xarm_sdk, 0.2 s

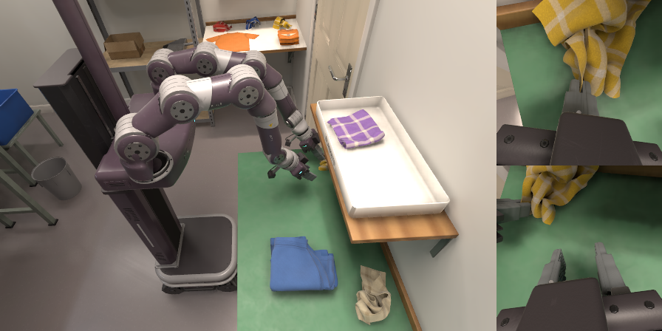R 566 -45 852, 61 22 -76, 34 -94 0, 41. L 651 102 783, 56 -26 -79, -42 -91 0, 2. Base. Camera 375 -733 1653, -4 68 -73, 100 -2 -7
right.set_servo_cartesian([565.9, -44.6, 851.8, 180.0, -40.4, 19.8])
right.set_gripper_position(373)
left.set_servo_cartesian([651.4, 102.5, 783.2, -179.7, -38.2, -25.2])
left.set_gripper_position(20)
base.move(0.0, 0.0, 0.0)

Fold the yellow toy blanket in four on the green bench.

right.set_servo_cartesian([566.1, -44.5, 851.7, 180.0, -40.4, 19.8])
left.set_servo_cartesian([647.9, 109.1, 792.9, -180.1, -38.5, -23.4])
left.set_gripper_position(49)
